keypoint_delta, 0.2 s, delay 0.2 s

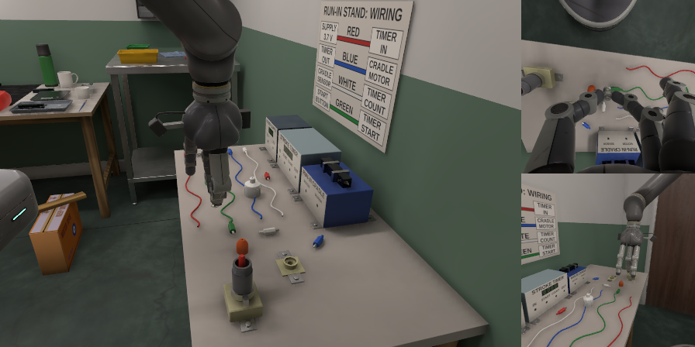R -80 315 577, -2 100 8, -32 -8 94, 11, tips 0 -18 176, 30 95 176, 0 15 178, -30 96 175. Camera 1221, 1 44 90, 100 -2 0

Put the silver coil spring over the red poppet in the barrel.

R534480409496500508503502488t500506498i500499500m500488496r500499500
